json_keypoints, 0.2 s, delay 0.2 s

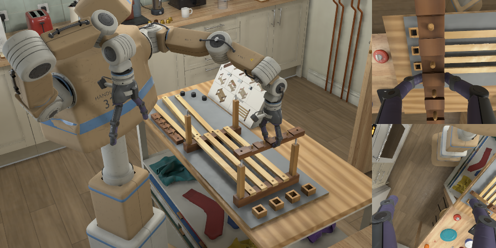R 284 -201 526, 0 0 -100, 0 100 0, 126, tips 0 -74 146, 0 74 147. L 528 280 262, 0 1 -100, -86 51 0, 31, tips 0 23 145, 0 -24 146. Base. Camera 976 -966 1161, -47 71 -53, 85 52 -5
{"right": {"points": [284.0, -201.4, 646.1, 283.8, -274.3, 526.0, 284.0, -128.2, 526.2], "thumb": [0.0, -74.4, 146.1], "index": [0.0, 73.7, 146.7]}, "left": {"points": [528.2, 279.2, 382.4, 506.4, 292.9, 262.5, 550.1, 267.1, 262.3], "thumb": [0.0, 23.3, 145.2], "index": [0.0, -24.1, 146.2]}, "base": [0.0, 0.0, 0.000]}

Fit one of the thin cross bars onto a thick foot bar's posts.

{"right": {"points": [283.9, -200.9, 646.1, 283.8, -273.9, 526.1, 283.9, -127.8, 526.2], "index": [0.0, 73.6, 146.8]}, "left": {"points": [526.6, 283.5, 374.5, 510.6, 292.7, 254.6, 541.8, 274.4, 254.5], "thumb": [0.0, -8.8, 129.8], "index": [0.0, 22.1, 119.2]}, "base": [0.0, -0.1, 0.000]}
